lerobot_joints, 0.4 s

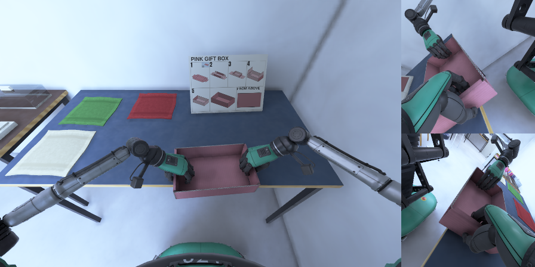R joints 29 55 -44 96 96 -68 -76, 396 -197 31, -1 5 -100, -8 100 6, 4, tips 15 40 122, 21 58 124, 4 59 124, -12 61 121, -27 60 109. L joints 28 44 -50 107 76 -62 -51, 364 78 27, -1 -3 -100, 0 100 -3, 34, tips 15 -22 125, 21 -70 125, 4 -70 125, -12 -71 121, -28 -72 109. Torso joints 302. Base. Head 0 44. Camera 110 1 576, 67 0 -74, 0 -100 0
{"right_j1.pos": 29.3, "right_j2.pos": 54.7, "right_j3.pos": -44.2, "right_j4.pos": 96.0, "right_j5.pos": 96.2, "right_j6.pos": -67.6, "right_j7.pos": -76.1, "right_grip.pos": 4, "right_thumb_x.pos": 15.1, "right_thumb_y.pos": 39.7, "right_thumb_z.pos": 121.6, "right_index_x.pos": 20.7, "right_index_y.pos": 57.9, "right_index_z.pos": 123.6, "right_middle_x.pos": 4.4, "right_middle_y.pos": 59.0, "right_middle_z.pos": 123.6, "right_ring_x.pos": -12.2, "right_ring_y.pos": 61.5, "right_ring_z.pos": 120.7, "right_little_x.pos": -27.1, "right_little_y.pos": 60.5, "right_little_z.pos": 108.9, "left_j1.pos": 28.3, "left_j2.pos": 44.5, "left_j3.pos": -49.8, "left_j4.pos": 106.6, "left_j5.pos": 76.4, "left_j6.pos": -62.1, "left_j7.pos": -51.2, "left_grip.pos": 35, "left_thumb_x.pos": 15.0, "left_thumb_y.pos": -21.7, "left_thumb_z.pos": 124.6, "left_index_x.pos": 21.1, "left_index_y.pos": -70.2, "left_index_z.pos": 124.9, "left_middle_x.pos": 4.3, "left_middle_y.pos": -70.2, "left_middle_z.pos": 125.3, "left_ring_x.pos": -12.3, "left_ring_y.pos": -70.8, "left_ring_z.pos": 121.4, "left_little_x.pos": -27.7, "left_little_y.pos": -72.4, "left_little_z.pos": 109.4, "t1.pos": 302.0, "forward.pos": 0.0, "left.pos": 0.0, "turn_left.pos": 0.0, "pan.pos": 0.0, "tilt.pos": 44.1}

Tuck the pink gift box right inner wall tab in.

{"right_j1.pos": 29.2, "right_j2.pos": 54.5, "right_j3.pos": -44.4, "right_j4.pos": 95.6, "right_j5.pos": 96.2, "right_j6.pos": -67.5, "right_j7.pos": -76.4, "right_grip.pos": 0, "right_thumb_x.pos": 18.1, "right_thumb_y.pos": 63.6, "right_thumb_z.pos": 110.6, "right_index_x.pos": 19.7, "right_index_y.pos": 41.9, "right_index_z.pos": 117.6, "right_middle_x.pos": 4.4, "right_middle_y.pos": 53.0, "right_middle_z.pos": 120.6, "right_ring_x.pos": -12.1, "right_ring_y.pos": 59.0, "right_ring_z.pos": 120.7, "right_little_x.pos": -27.1, "right_little_y.pos": 58.5, "right_little_z.pos": 108.9, "left_j1.pos": 28.3, "left_j2.pos": 45.0, "left_j3.pos": -49.5, "left_j4.pos": 106.8, "left_j5.pos": 77.1, "left_j6.pos": -62.1, "left_j7.pos": -51.6, "left_grip.pos": 16, "left_thumb_x.pos": 16.0, "left_thumb_y.pos": -35.9, "left_thumb_z.pos": 121.8, "left_index_x.pos": 21.6, "left_index_y.pos": -69.9, "left_index_z.pos": 124.9, "left_middle_x.pos": 4.3, "left_middle_y.pos": -70.2, "left_middle_z.pos": 125.2, "left_ring_x.pos": -12.2, "left_ring_y.pos": -70.9, "left_ring_z.pos": 121.4, "left_little_x.pos": -27.8, "left_little_y.pos": -72.6, "left_little_z.pos": 109.4, "t1.pos": 301.8, "forward.pos": 0.0, "left.pos": 0.0, "turn_left.pos": 0.0, "pan.pos": 0.2, "tilt.pos": 44.0}
